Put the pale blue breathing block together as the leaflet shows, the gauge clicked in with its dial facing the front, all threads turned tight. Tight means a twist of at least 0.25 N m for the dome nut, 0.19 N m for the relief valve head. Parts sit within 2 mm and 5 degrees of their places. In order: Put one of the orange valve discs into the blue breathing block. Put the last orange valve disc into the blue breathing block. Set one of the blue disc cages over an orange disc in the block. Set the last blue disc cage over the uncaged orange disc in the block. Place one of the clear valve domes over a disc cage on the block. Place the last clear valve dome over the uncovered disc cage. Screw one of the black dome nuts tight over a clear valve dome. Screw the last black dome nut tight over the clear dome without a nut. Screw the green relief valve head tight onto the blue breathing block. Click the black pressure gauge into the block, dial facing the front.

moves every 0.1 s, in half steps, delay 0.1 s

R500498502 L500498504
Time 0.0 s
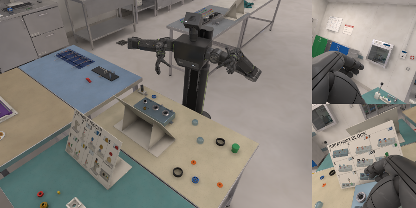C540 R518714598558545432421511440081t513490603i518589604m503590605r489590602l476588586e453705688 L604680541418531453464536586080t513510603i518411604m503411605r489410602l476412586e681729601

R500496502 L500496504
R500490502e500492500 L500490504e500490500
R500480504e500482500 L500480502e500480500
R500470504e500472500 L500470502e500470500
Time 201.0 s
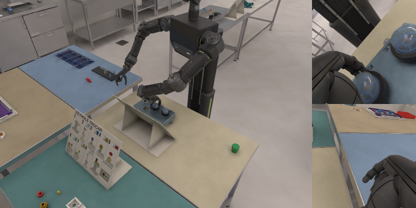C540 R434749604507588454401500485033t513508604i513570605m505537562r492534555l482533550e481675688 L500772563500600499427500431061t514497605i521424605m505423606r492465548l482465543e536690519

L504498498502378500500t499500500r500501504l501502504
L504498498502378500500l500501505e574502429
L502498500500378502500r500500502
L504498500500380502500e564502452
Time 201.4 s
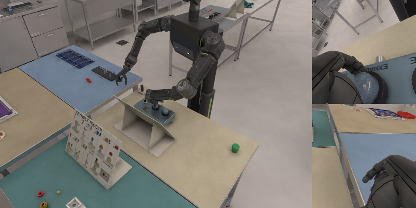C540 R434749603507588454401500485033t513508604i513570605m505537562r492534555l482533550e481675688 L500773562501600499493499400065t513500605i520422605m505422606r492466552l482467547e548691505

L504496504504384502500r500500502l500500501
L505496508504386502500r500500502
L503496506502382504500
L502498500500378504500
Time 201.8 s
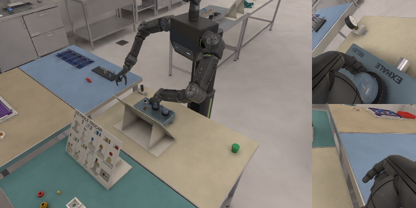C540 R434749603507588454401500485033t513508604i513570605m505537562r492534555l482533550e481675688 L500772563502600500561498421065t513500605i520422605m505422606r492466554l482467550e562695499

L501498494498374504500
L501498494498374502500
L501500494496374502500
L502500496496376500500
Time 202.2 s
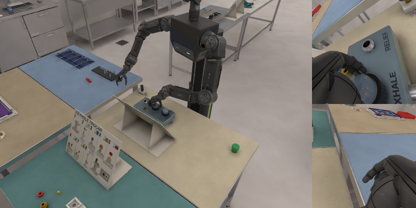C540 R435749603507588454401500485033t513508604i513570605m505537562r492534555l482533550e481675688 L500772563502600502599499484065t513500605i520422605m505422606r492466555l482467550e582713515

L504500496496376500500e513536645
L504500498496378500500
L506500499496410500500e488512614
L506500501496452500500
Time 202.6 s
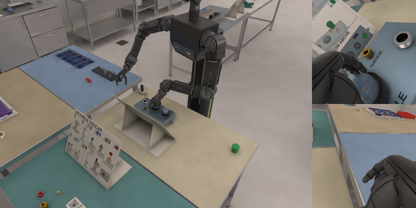C540 R434749603507588454401500485033t513508604i513570605m505537562r492534555l482533550e481675688 L500772562501600502582498557065t513500605i520422605m505422606r492466555l482467550e587720540

L504498500496482500500
hold
hold
Lt500499500i500502500m500501500
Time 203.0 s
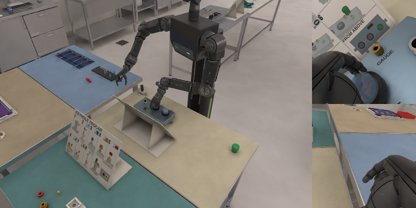C540 R434749603507588454401500485033t513508604i513570605m505537562r492534555l482533550e481675688 L500772562501600501568499573065t513500605i520422605m505422606r492466555l482467550e586721549

L502500502500502500500t500496500i500505500m500505500e505500512
Li500505500e508500517
L504500500500502500500t500496500i500505500m500505500
Lt500496500i500505500m500505500
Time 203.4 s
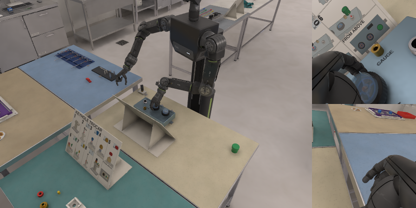C540 R434749603507588454401500485033t513508604i513570605m505537562r492534555l482533550e481675688 L500772563501600501569499573058t513497605i520426605m505426606r492466555l482467550e587721550

L504498500500502500500t499496500i500501500m501500500e505500506
L504498500500508500500t499499500
L504498500500518502500t500493500i500504500m500504499
L502500500500554502500t500486499i499509500m499509498r500500498l501499498
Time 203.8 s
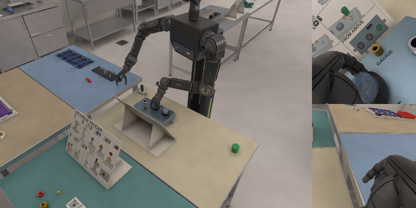C540 R434749603507588454401500485033t513508604i513570605m505537562r492534555l482533550e481675688 L500772562501600500570499571056t513494605i520426605m506426606r492466555l482467550e588721551

L502500500500592500500t501480498i499512500m499512498
L502500498500618500500r500500497e505480361
L504498498502628502500t501479497i500512499m501512498l500500498
L504498500502630502500r500500498
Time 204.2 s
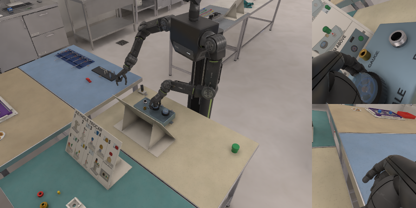C540 R434749603507588454401500485033t513508604i513570605m505537562r492534555l482533550e481675688 L500772562501600499595499531052t513493605i519429605m504428605r492466553l483466548e590720537

L502500500502630500500m500511498r500500498l500500498
L502498500502628500500
L504498498504628498500t503478498m500510499r500500498l500500498
L504498496504626498500
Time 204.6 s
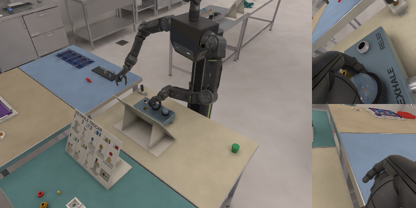C540 R434749603507588454401500485033t513508604i513570605m505537562r492534555l482533550e481675688 L500772563500600499588499452052t511494604i520430605m505429605r492466551l482466546e579710511

L501500494502626498500
L499498494502626500500t504477497i499509499r500499498l500499499
L500498496502628500500
L500498498504630498500t500478497i499511499l500499499
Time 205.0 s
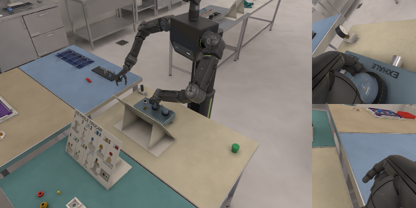C540 R434749603507588454401500485033t513508604i513570605m505537562r492534555l482533550e481675688 L500773562500600498528498404052t514493605i520429605m505429605r492466549l482466544e557694501

L500498500504622498500
L500498500502586498500t498479497r499499499
hold
L504498500t492479497
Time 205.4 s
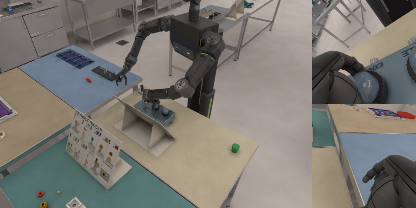C540 R434749603507588454401500485033t513508604i513570605m505537562r492534555l482533550e481675688 L500773562500600500458500409051t519493605i519428605m504429605r492465547l482465543e544693511

hold
Lt489479497r500499500
L504498500500510500500
L504498500500546500500t489479497m502510498e465490533
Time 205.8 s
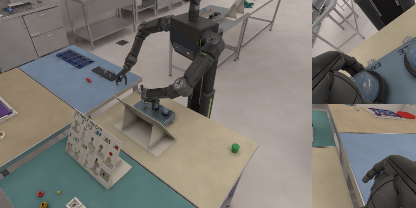C540 R434749603507588454401500485033t513508604i513570605m505537562r492534555l482533550e481675688 L500773562500600500454500411051t519493605i519428605m504429605r491465547l482465543e543693512

L502498500500580500500e441480558
L502498500500570500500t488479496i501512499
L504498498500540500500
Lt487479497i502513500m502508499
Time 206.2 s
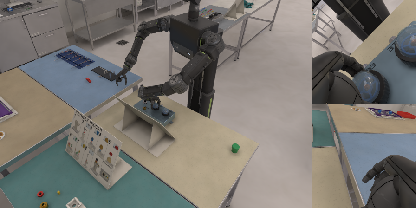C540 R434750604507588454401500485033t513508604i513570605m505537562r492534555l482533550e481675688 L499773563500600500428500431051t518493605i518427605m504430605r491464547l482465543e536691519

hold
hold
Lt494486499i501510500m502507499
Lt497495500i500503500m501503500
